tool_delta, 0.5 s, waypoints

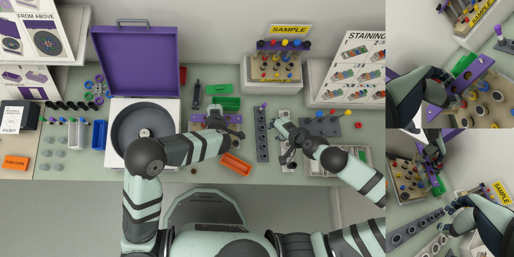R 289 859 204, -1 100 1, -40 -1 91, 32, tips 13 17 104, 20 61 105, 5 61 105, -8 34 55. L 89 904 271, 3 100 1, 0 1 -100, 27, tips 13 -18 104, 20 -57 105, 6 -58 105, -8 -36 46. Base. Camera 1036, 0 97 25, 100 0 0

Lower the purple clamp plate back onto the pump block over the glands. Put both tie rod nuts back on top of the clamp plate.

R501500499500500500501t500499500i500500500m500500500r500500500 L499501499500500502485t502483496i499508498m499508497r500500500 B500499500
